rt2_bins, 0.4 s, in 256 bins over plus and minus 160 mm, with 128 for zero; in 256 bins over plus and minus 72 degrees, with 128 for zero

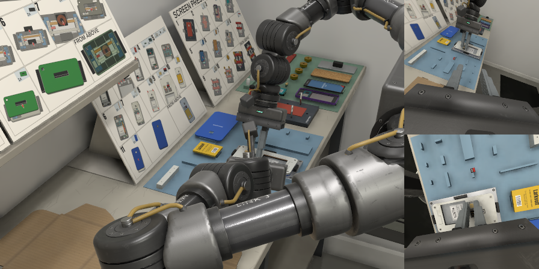R 453 -213 37, -1 35 -94, 100 4 0, 12. L 359 9 144, 20 -88 -44, -98 -22 0, 40. Base. Camera 17 1048 823, 36 -79 -49, -90 -43 4

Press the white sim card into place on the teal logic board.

0 128 128 127 128 128 128 221 128 128 128 128 128 128 163 128 128 128
